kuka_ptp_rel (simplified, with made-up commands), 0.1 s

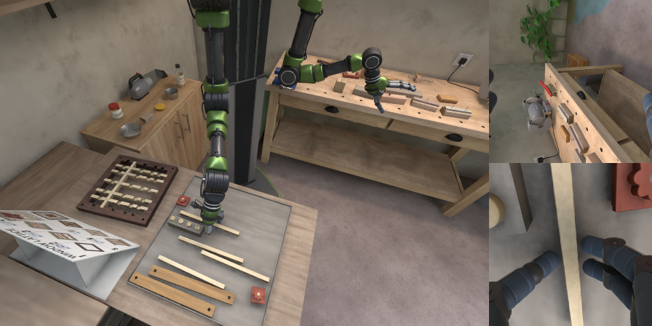R joints 26 -3 84 -16 -52 -150, 428 -411 30, -8 9 -99, -64 76 12, 19, tips 0 -19 145, 12 18 147, -12 18 147. L joints 43 -14 132 0 -92 0, 402 521 317, 66 62 -42, -31 -28 -91, 126, tips 0 75 145, 12 -74 147, -12 -74 147. Torso joints 830. Base. Camera 835 -545 882, -56 35 -75, 49 87 4

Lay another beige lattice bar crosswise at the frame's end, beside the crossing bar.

R: GRIP(14.9)
R: SET_thumb({thumb_x 0.0, thumb_y 3.1, thumb_z 1.0})
R: SET_index({index_x 0.0, index_y -4.9, index_z 0.0})
R: SET_middle({middle_x 0.0, middle_y -4.9, middle_z -0.1})
